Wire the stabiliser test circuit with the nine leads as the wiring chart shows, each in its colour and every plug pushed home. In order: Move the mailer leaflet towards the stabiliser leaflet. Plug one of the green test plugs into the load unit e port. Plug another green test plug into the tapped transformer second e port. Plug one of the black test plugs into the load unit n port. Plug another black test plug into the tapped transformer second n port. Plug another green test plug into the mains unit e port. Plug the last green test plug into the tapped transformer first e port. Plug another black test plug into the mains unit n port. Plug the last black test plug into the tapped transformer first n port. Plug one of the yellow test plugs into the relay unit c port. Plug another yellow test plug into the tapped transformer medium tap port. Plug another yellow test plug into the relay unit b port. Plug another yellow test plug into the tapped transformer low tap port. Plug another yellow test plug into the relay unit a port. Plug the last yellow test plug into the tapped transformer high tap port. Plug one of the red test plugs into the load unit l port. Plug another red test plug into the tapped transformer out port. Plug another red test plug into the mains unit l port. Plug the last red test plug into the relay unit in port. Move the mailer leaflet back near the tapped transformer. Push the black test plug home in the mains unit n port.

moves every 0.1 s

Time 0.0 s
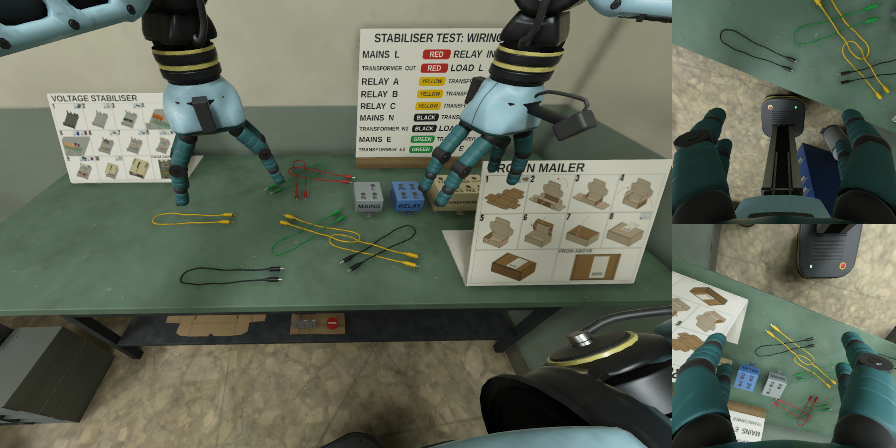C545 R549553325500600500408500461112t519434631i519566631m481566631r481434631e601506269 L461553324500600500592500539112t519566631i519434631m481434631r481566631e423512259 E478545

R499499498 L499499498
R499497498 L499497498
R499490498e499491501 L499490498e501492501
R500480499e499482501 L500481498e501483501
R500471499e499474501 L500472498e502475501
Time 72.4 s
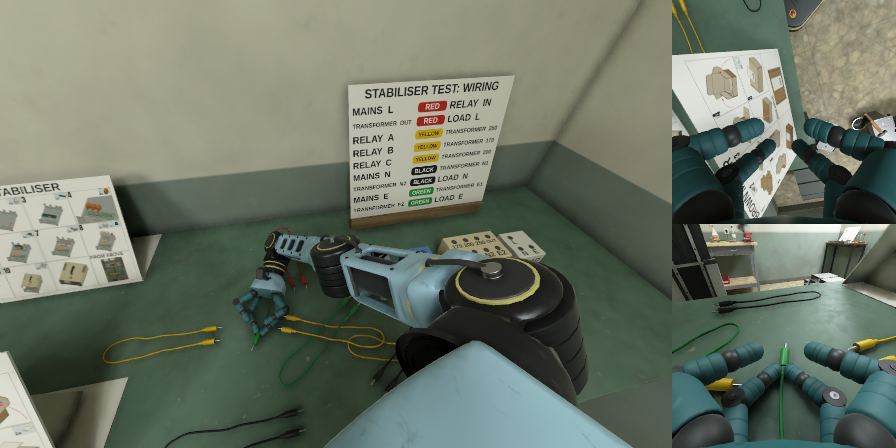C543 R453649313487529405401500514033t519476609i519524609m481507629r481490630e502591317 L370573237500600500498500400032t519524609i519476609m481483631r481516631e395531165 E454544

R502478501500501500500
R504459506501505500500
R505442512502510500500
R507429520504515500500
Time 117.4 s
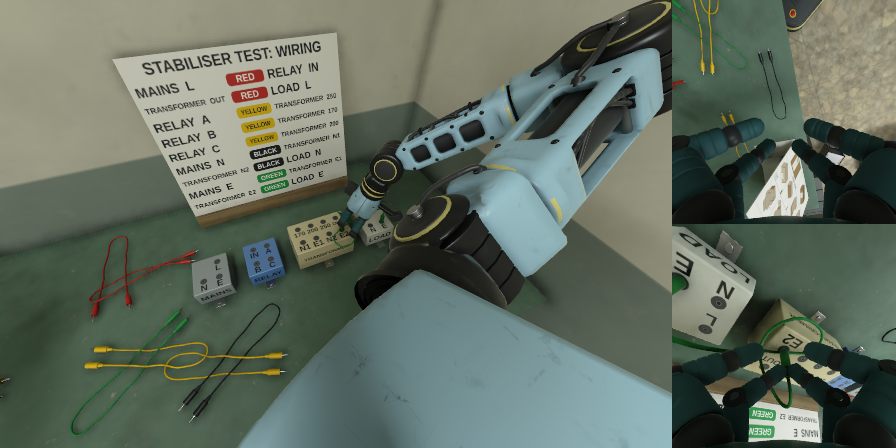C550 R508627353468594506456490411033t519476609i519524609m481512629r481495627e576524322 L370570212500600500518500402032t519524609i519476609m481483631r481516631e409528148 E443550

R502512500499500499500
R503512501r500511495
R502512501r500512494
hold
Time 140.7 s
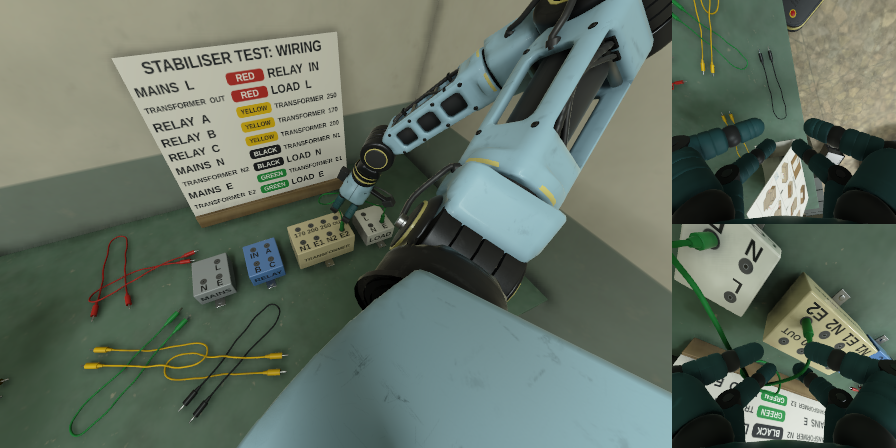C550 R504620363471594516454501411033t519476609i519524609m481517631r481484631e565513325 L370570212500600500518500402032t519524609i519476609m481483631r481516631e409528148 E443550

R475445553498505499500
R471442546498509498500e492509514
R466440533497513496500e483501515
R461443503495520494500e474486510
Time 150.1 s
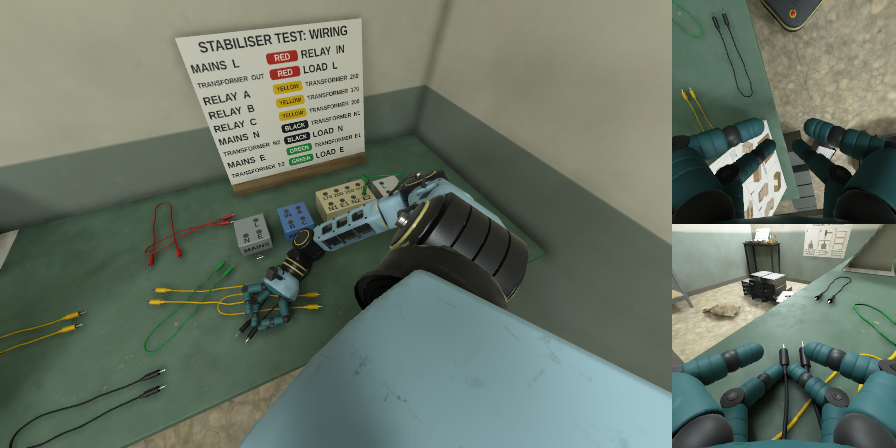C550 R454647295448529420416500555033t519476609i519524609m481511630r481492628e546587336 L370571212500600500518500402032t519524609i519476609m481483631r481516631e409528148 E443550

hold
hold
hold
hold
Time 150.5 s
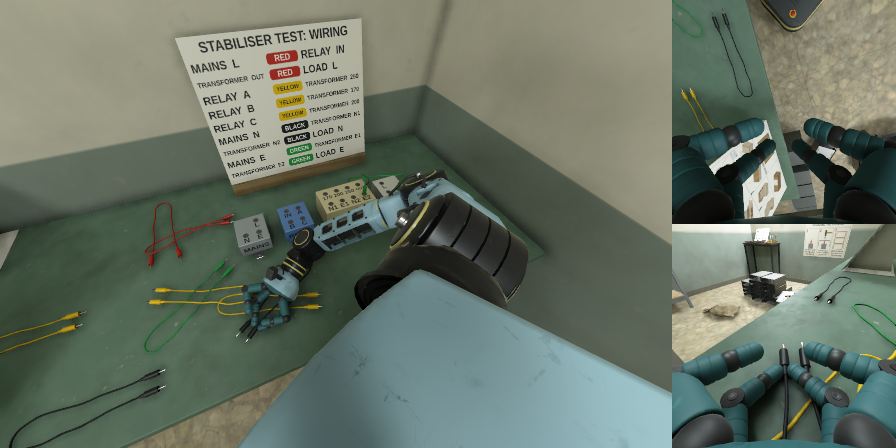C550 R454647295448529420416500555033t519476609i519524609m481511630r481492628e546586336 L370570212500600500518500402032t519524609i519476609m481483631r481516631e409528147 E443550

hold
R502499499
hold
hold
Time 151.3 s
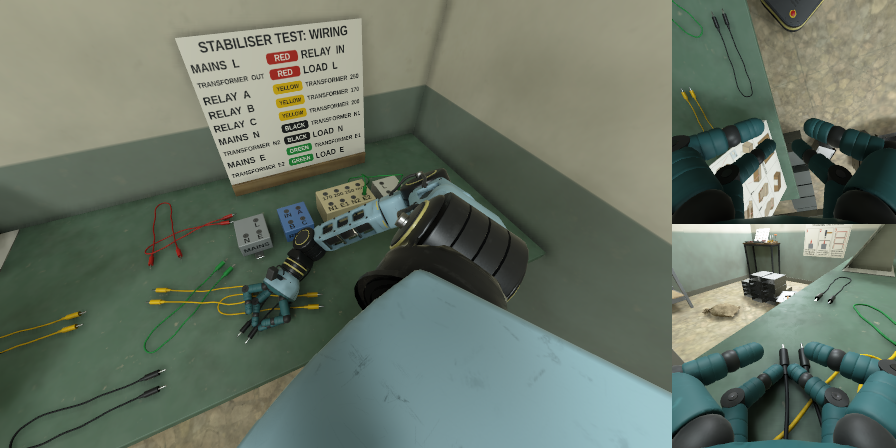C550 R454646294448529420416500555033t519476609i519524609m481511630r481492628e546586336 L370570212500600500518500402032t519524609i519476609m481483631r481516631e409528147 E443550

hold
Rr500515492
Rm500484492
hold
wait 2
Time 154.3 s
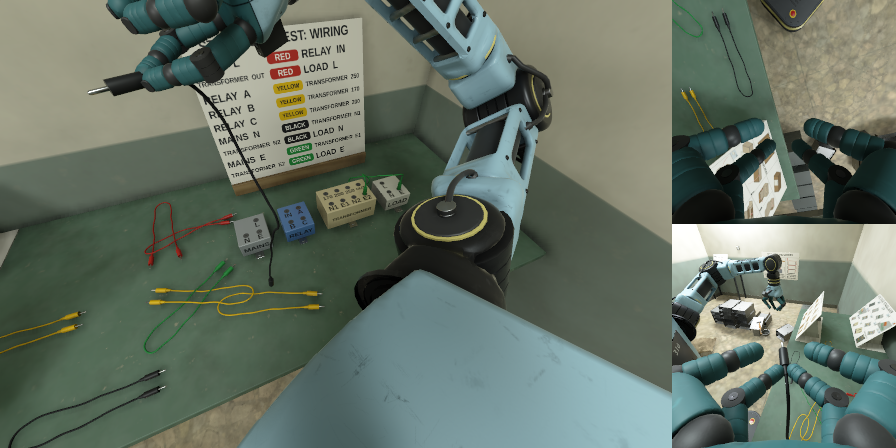C550 R463514304424531443440500580033t519476609i519524609m481510629r481493628e563544339 L370570212500600500518500402032t519524609i519476609m481483631r481516631e410528147 E443550

R570485541499540502500e585503421
R573494544499541502500e564528428
R572498546499541501500e544543441 Le499499502
R570504547499541500500e530549449
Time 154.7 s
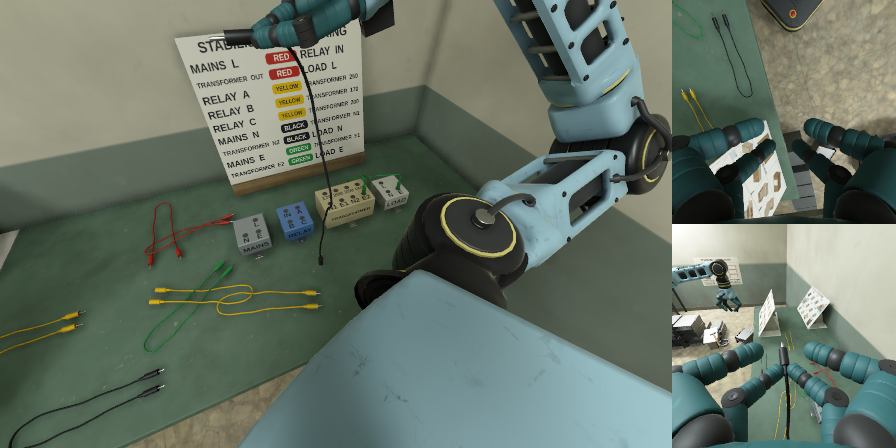C550 R484512320406529481480499598033t519476609i519524609m481510629r481493628e586548316 L370570212500600500518500402032t519524609i519476609m481483631r481516631e408528148 E443550

R568511545499540500500e517550458
R560530538499535500500e506562464
R548549530500527499500e495572469
R538565525499515494500e483575482
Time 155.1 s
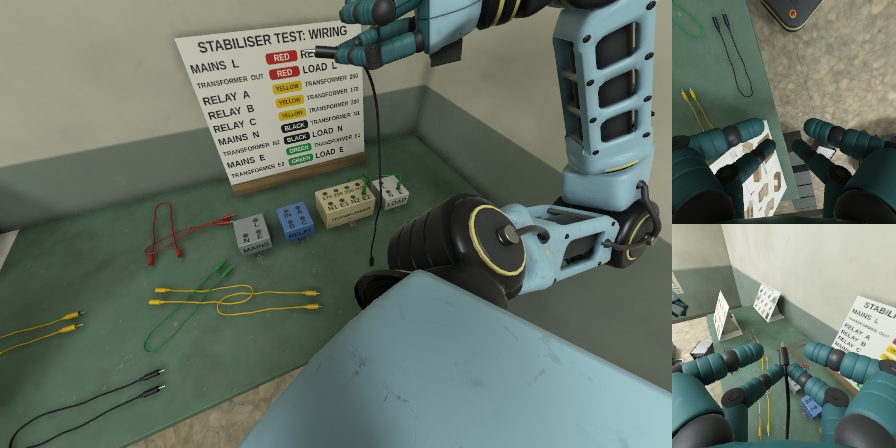C550 R501519331405527513513500599033t519476609i519524609m481510629r481493628e590567303 L370570212500600500518500402032t519524609i519476609m481483631r481516631e409528148 E443550

R533572524499503488500e477564491
R534572527498494482500e482540497
R539568531498488477500e492515500
R545563535499485473500e503493503
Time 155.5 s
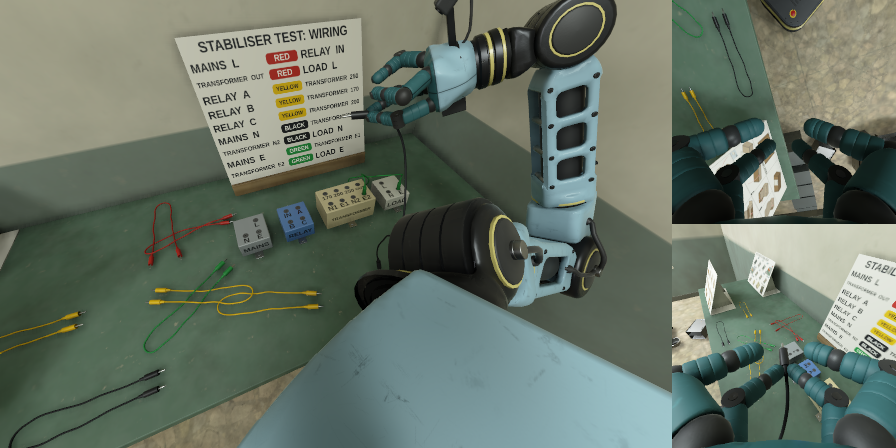C550 R512541340409540512513499599033t519476609i519524609m481510629r481493628e585584300 L370570212500600500518500402032t519524609i519476609m481483631r481516631e409528148 E443550

R549558537500484470500e509478507
R550556539501483468500e512467512
R548554541502482466500e516453511
R543555543504481464500e517439512
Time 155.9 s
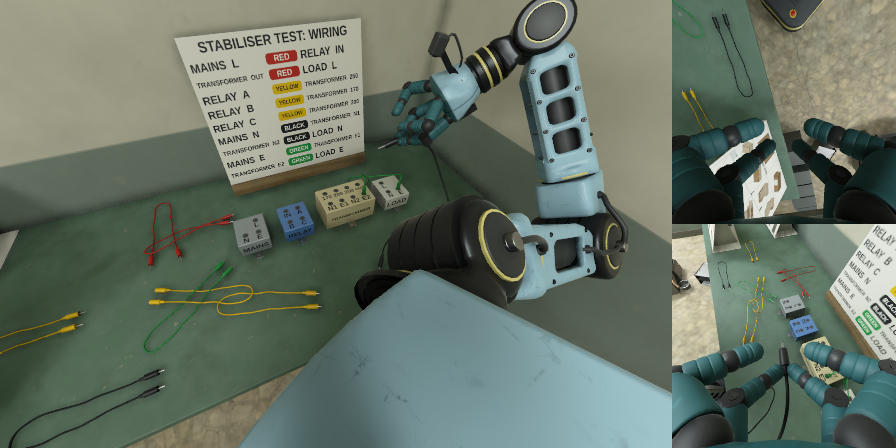C550 R528562354428569496491497600033t519476609i519524609m481510629r481493628e588576302 L370570212500600500518500402032t519524609i519476609m481483631r481516631e409528148 E443550

R538555546507480463500e514432513
R530556548510479461500e505434522
R522556549513478461500e496444528
R513557551516477460500e487457535
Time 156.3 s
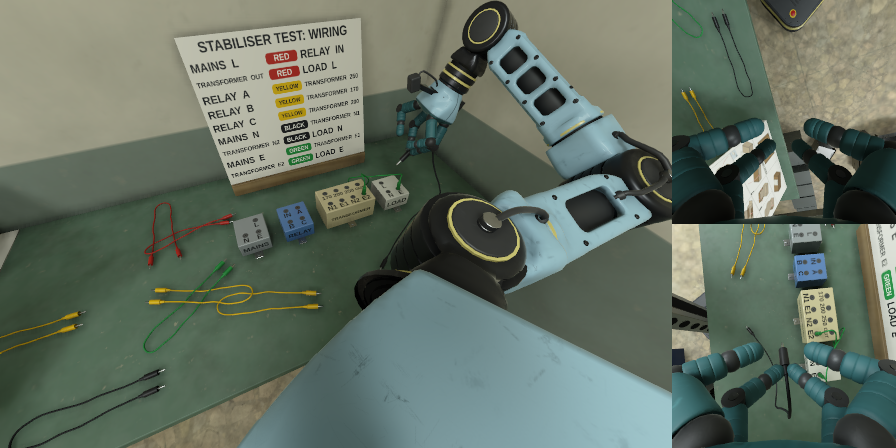C550 R538580369462592491468496594033t519476609i519524609m481510629r481493628e590557307 L370570212500600500518500402032t519524609i519476609m481483631r481516631e409528148 E443550

R505557552518477461500
R499560551521477462500
R496563549522478465500
R496569544522480470500
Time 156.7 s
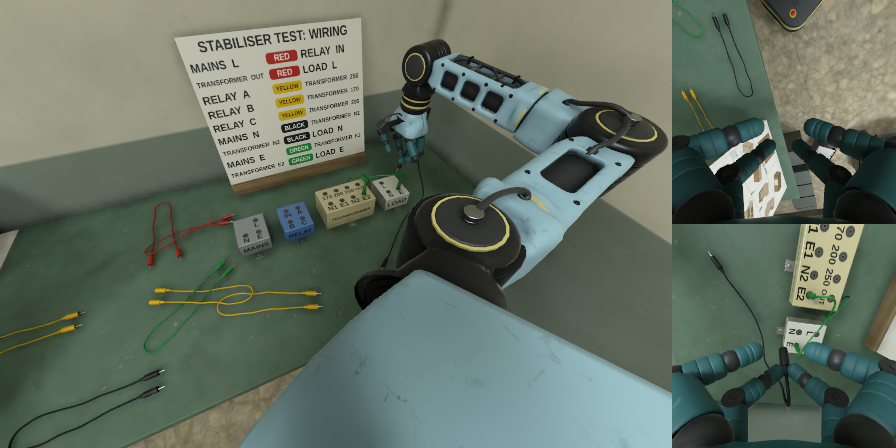C550 R539600385501600507444495583033t519476609i519524609m481510629r481493628e585548318 L370570212500600500518500402032t519524609i519476609m481483631r481516631e409528147 E443550

R496574537521483476500
R497571526516487483500
R498563515511491489500
R499543507
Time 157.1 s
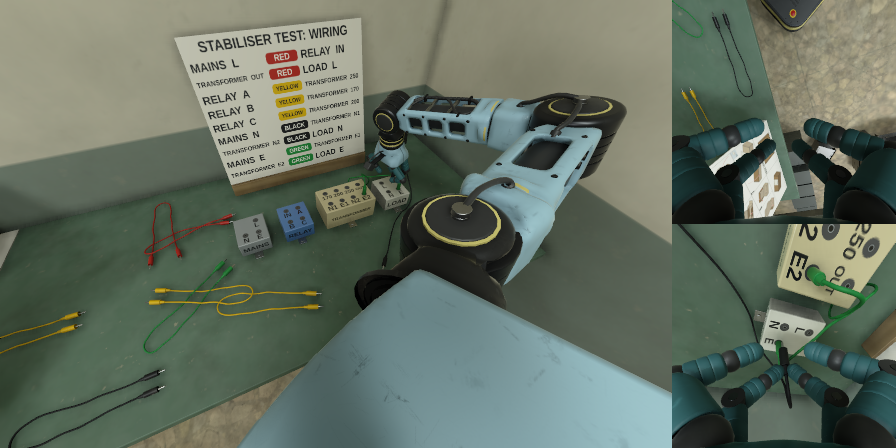C550 R539621394517596523433494574033t519476609i519524609m481510629r481493628e579547326 L370570212500600500518500402032t519524609i519476609m481483631r481516631e409528147 E443550

R500524502e495504506
hold
hold
hold
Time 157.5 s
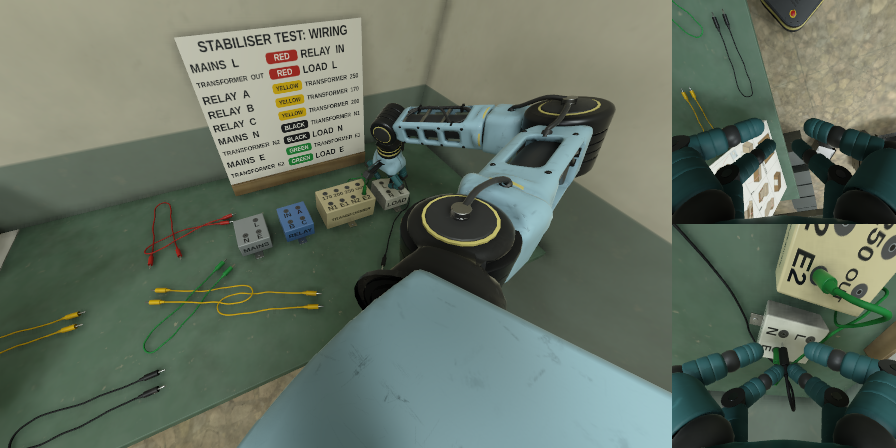C550 R539625395518595525432493573033t519476609i519524609m481510629r481493628e578548327 L370570212500600500518500402032t519524609i519476609m481483631r481516631e409528147 E443550

hold
hold
hold
hold
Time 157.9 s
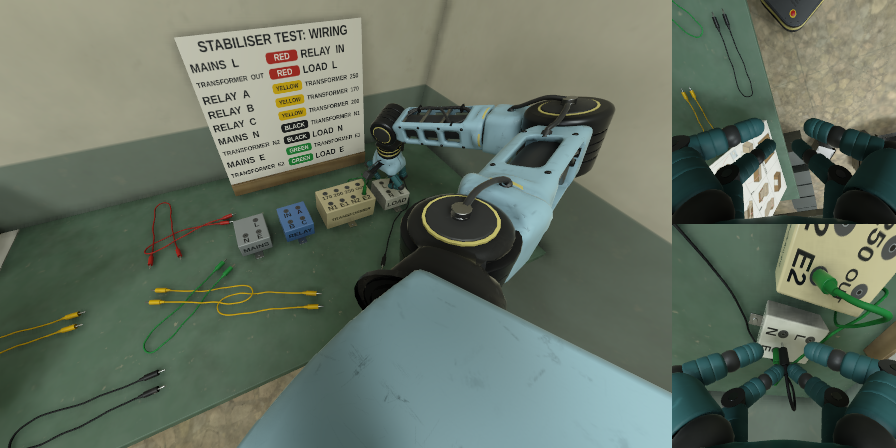C550 R539625395518595525432493573033t519476609i519524609m481510629r481493628e578548327 L370570212500600500518500402032t519524609i519476609m481483631r481516631e409528147 E443550

hold
hold
hold
R499505499503500499500
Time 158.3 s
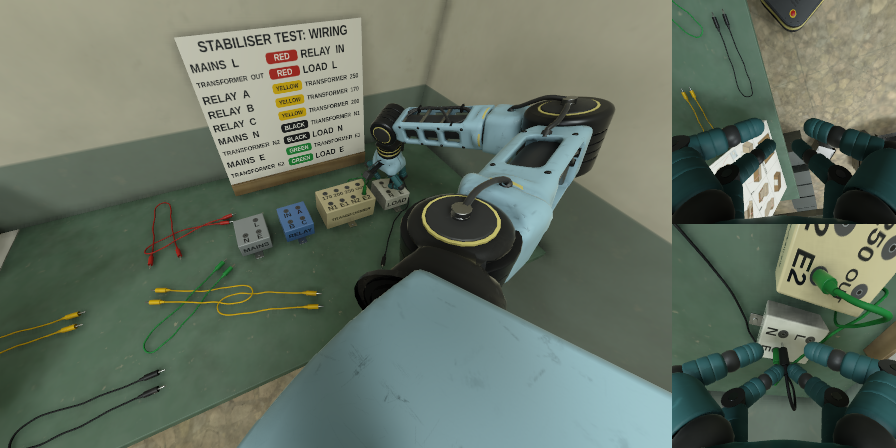C550 R538625395518595525432493573033t519476609i519524609m481510629r481493628e578548327 L370570212500600500518500402032t519524609i519476609m481483631r481516631e409528147 E443550

R498509499506500498500
R497511499
R498509499504500499500
R499508499
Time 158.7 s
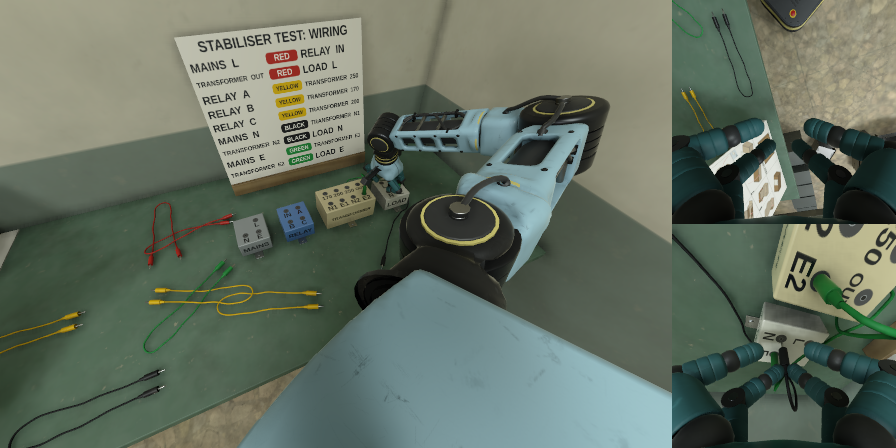C550 R538629395520593530432491572033t519476609i519524609m481510629r481493628e577548328 L370570212500600500518500402032t519524609i519476609m481483631r481516631e409528147 E443550

R500507499
R500506499
R501506499
hold
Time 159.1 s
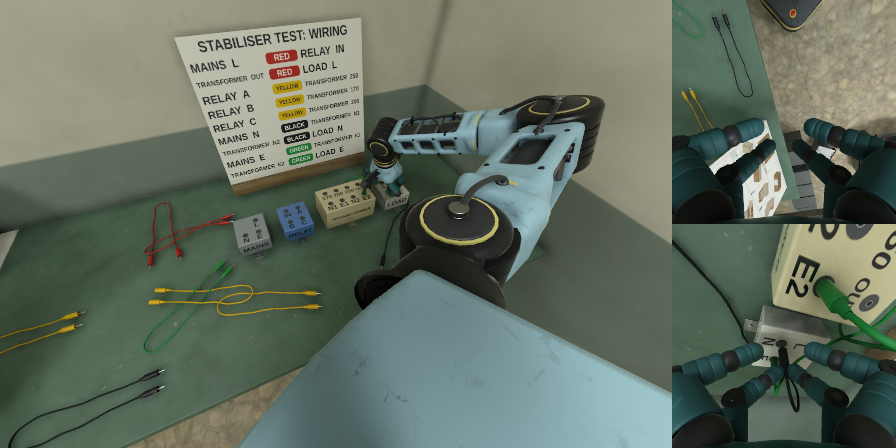C550 R538631395519593531432490572033t519476609i519524609m481510629r481493628e577548328 L370570212500600500518500402032t519524609i519476609m481483631r481516631e409528147 E443550

hold
hold
hold
hold
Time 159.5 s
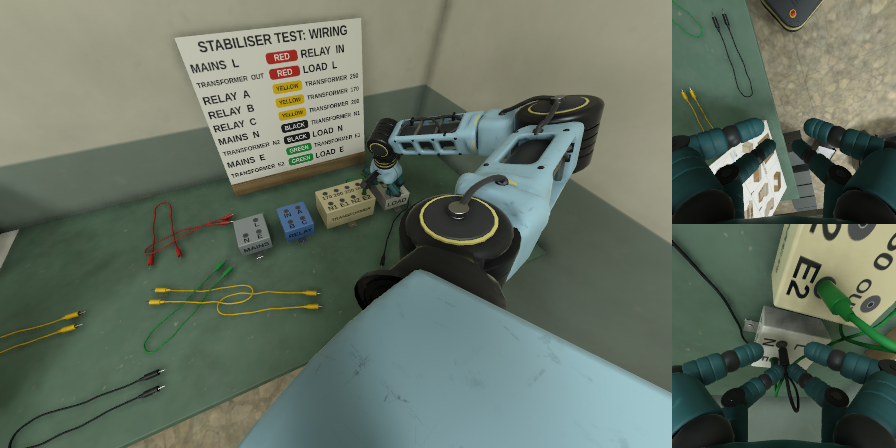C550 R538631395520593531432490572033t519476609i519524609m481510629r481493628e577548329 L370570212500600500518500402032t519524609i519476609m481483631r481516631e409528148 E443550

R500505499
R500508499
R500511499
R501512499
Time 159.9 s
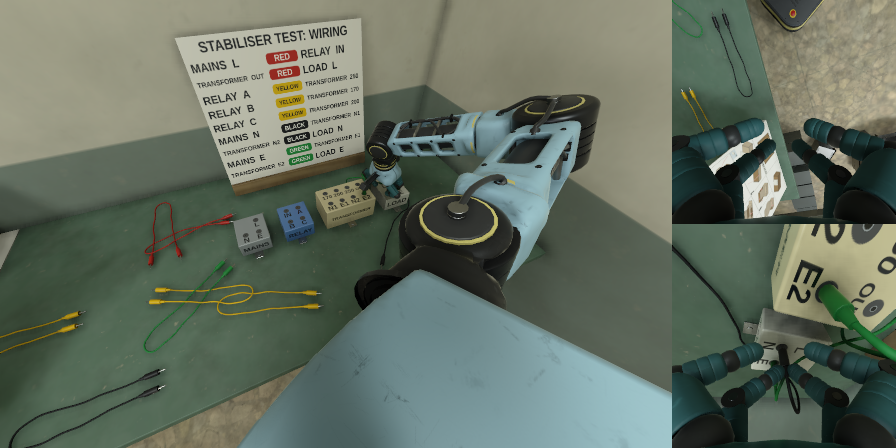C550 R537633395520593531432490572033t519476609i519524609m481511629r481494627e576549330 L370570212500600500518500402032t519524609i519476609m481483631r481516631e409528148 E443550

R501512499
R501513499
R501515500
R501516500
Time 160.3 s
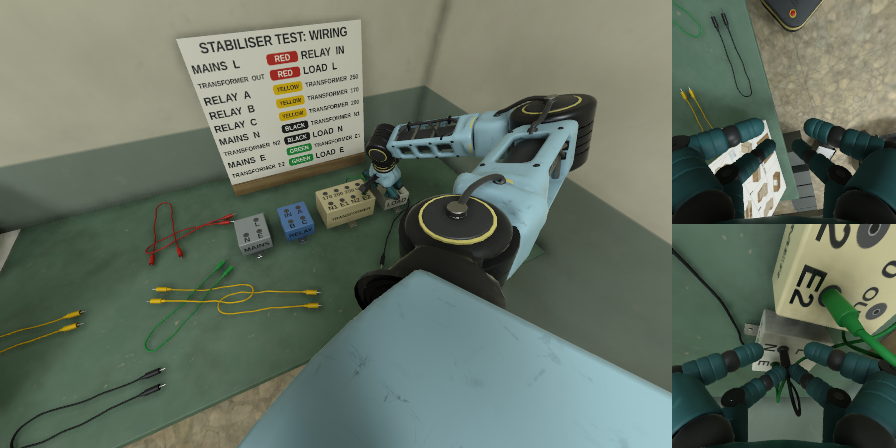C550 R537633396520592533432489572033t519476609i519524609m481512629r481495626e576549331 L370571213500600500518500402032t519524609i519476609m481483631r481516631e409528149 E443550

R502516500
R502516501
R501516502
R501515503
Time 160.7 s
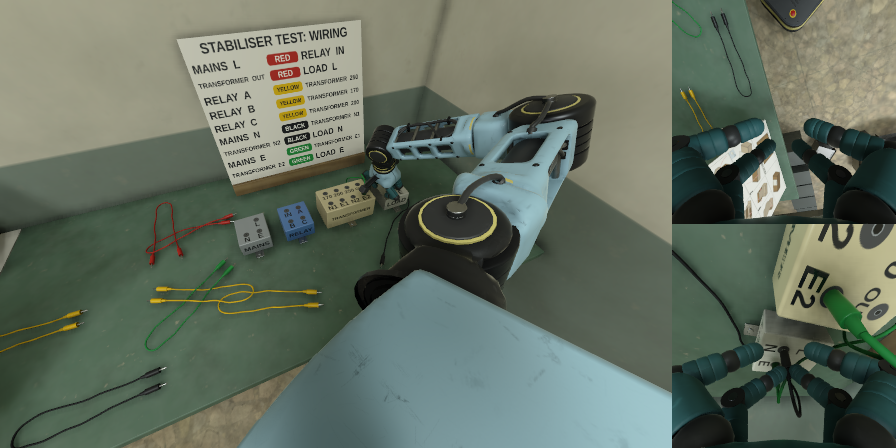C550 R538634396520592533432489572033t519476609i519524609m481512628r481496625e576549332 L370571213500600500518500402032t519524609i519476609m481483631r481516631e409528150 E443550

R500515504
R500514503
R501511502
R501507501
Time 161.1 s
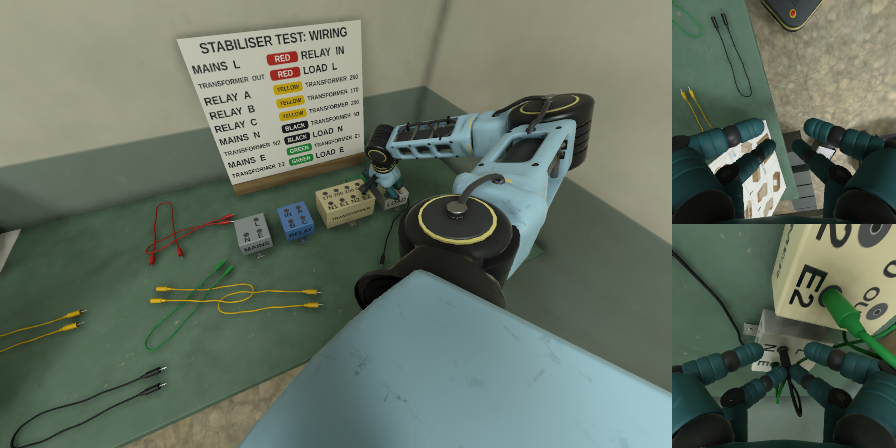C550 R537633396520592533432489572033t519476609i519524609m481512628r481496625e575549332 L370570213500600500518500402032t519524609i519476609m481483631r481516631e409528150 E443550

R501506501
hold
R501507501
hold
hold
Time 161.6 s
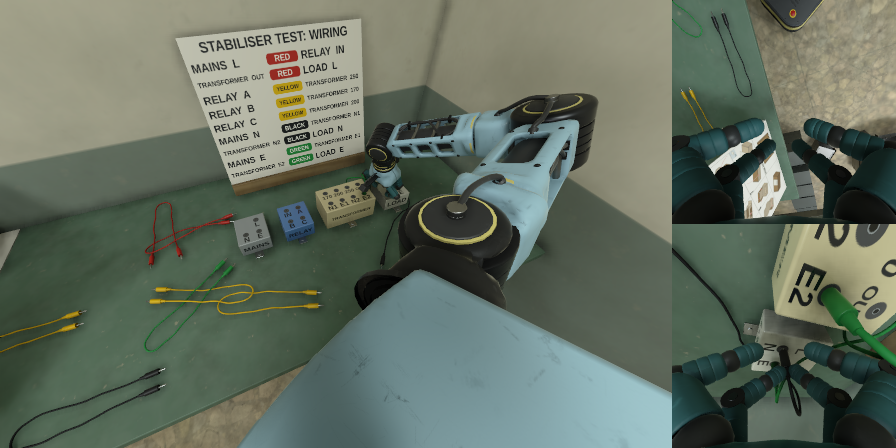C550 R538633395520593532432490572033t519476609i519524609m481512629r481495626e576548331 L370570212500600500518500402032t519524609i519476609m481483631r481516631e409528149 E443550

hold
R502509501
R503511500
R503513500
R504515499
R504516500
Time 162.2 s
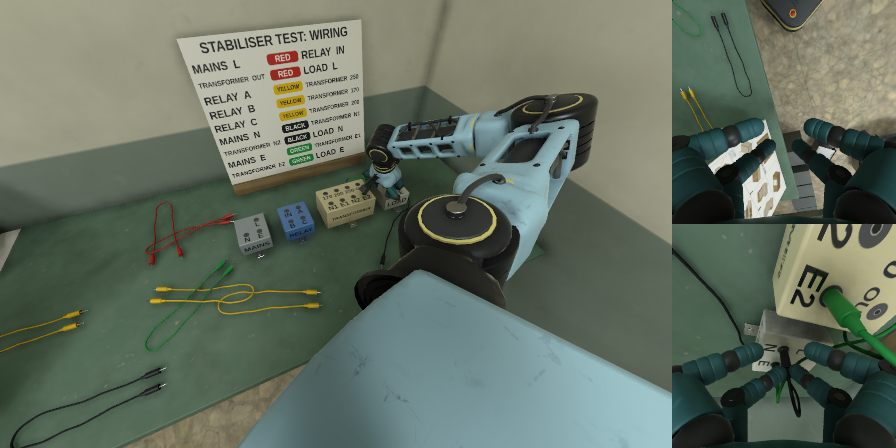C550 R538633396520592533432489572033t519476609i519524609m481512629r481495625e576548331 L370571213500600500518500402032t519524609i519476609m481483631r481516631e409528149 E443550

hold
R502516502
R501516503
R501515504
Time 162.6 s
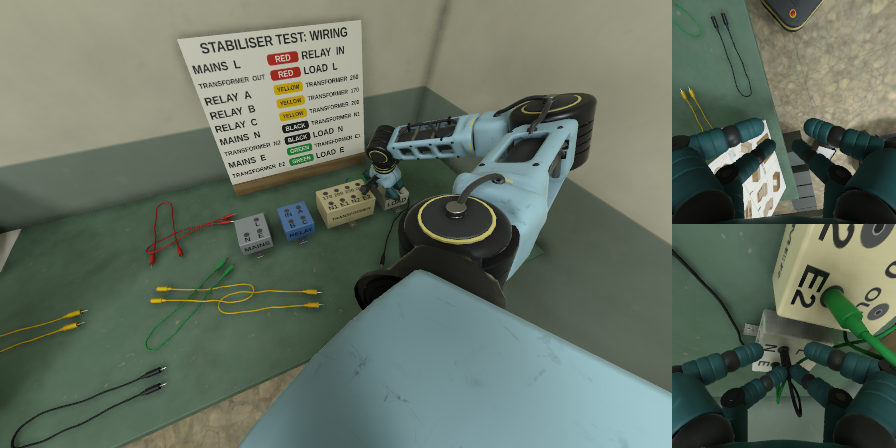C550 R538634396520592534432489572033t519476609i519524609m481513628r481496625e576549332 L370571213500600500518500402032t519524609i519476609m481483631r481516631e409528150 E443550

hold
R502511502
R503507501
R503506501
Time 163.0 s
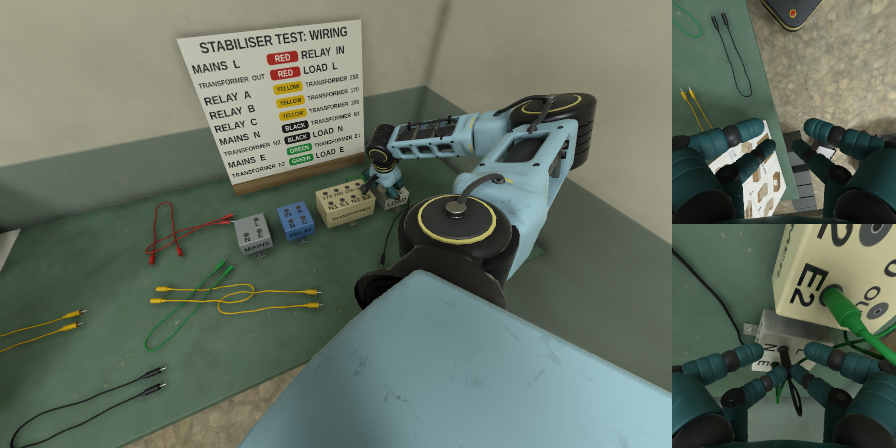C550 R538633396520592533432489572033t519476609i519524609m481513629r481496625e576548331 L370570213500600500518500402032t519524609i519476609m481483631r481516631e409528150 E443550

hold
hold
hold
hold
Rm500499499r500494502
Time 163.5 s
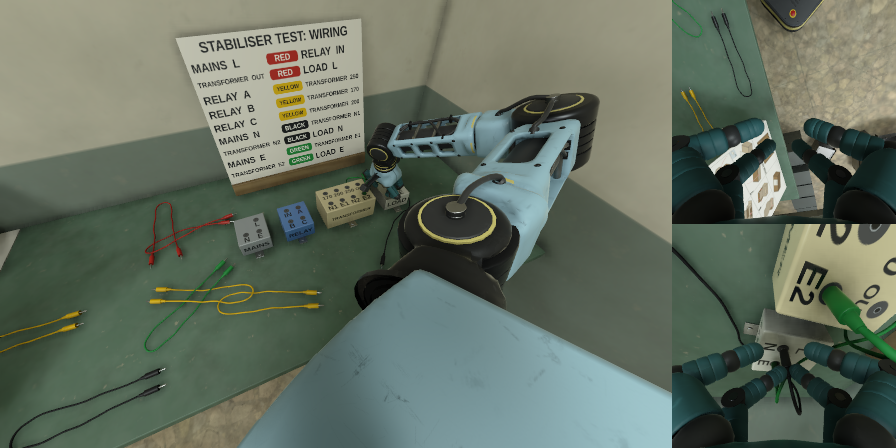C550 R538633395520593532432490572033t519476609i519524609m481513629r481496625e576548330 L370570212500600500518500402032t519524609i519476609m481483631r481516631e409528149 E443550

Rm500509500r500489502
Rm500508499r500490501
Rm500509499r500489502
Rm500504500r500490502
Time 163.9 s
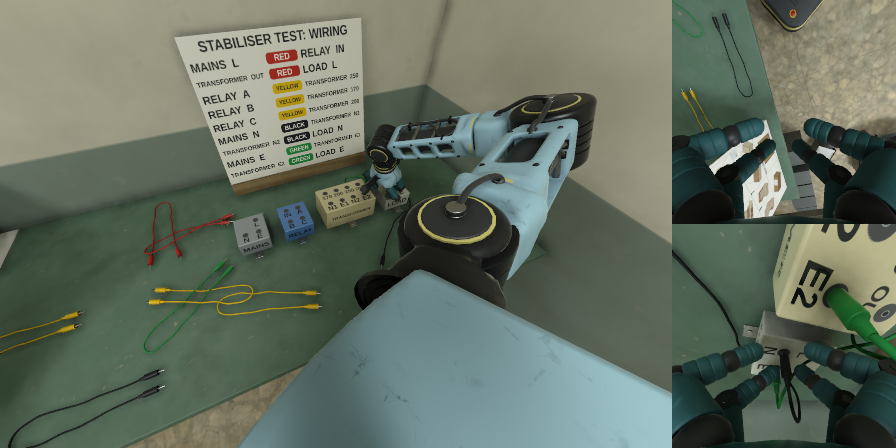C550 R538635395520593531432490572033t519476609i519524609m481520628r481486627e575548329 L370570212500600500518500402032t519524609i519476609m481483631r481516631e409528147 E443550

Rm500499502r500495503
Rm500496503r500499503
hold
Rr500502502
